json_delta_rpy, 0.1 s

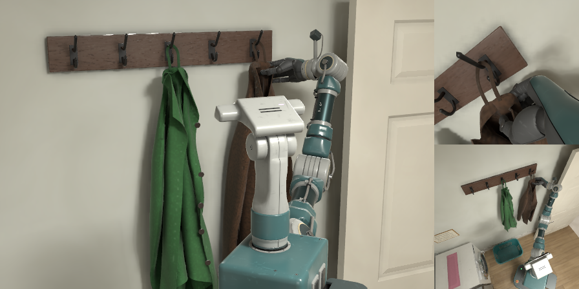R 311 -702 1730, 91 35 -24, 38 -92 8, 14, tips 15 42 120, 20 69 124, 5 73 125, -13 81 122, -27 85 109. Camera -281 992 1942, 39 -89 -24, -92 -40 -1

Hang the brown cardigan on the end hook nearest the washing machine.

{"arm": {"position": {"x": -3.6, "y": 3.1, "z": 6.1}, "rotation": {"roll": 1.2, "pitch": 1.4, "yaw": 0.1}, "grip": 0.00, "little": {"little_x": 0.1, "little_y": -1.1, "little_z": 0.0}}}
